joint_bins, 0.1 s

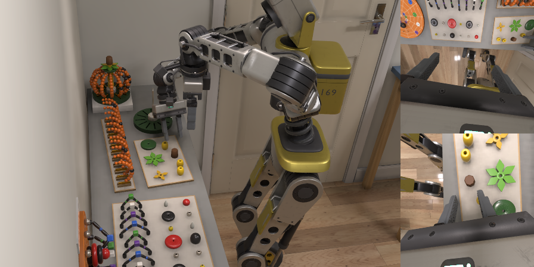R joints 48 44 -70 97 -95 71 -68, 383 -118 69, -18 43 -88, 93 37 -1, 42. L joints -22 131 44 119 130 -83 50, 336 225 408, 0 0 -100, 0 -100 0, 110. Torso joints 456. Base. Camera 373 1330 1160, -5 -80 -60, -100 2 5

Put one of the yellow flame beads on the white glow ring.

130 128 129 128 129 130 126 96 128 128 128 128 128 128 128 255 128 128 128 128
